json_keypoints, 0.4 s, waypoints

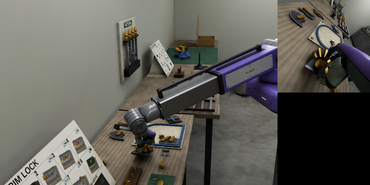R 693 112 49, -1 -2 -100, -46 -89 2, 2, tips 18 32 105, 21 65 105, 7 32 71, -8 28 65, -17 31 56. Base. Camera 810 1298 716, -9 -94 -32, -99 10 -4
{"arm": {"points": [693.5, 114.7, 169.4, 697.6, 122.0, 49.2, 687.7, 102.9, 49.6], "thumb": [18.2, 31.8, 104.8], "index": [20.8, 65.0, 105.5], "middle": [6.9, 31.6, 70.7], "ring": [-8.0, 28.3, 65.0], "little": [-16.5, 30.5, 56.2]}, "base": [0.0, 0.0, 0.000]}

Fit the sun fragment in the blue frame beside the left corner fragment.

{"arm": {"points": [693.9, 115.2, 188.4, 697.5, 121.4, 68.2, 688.3, 103.7, 68.7], "thumb": [20.0, 47.7, 95.3], "index": [21.3, 50.1, 96.7], "middle": [6.9, 31.4, 71.2], "ring": [-8.2, 28.6, 64.2], "little": [-15.8, 30.7, 57.8]}}
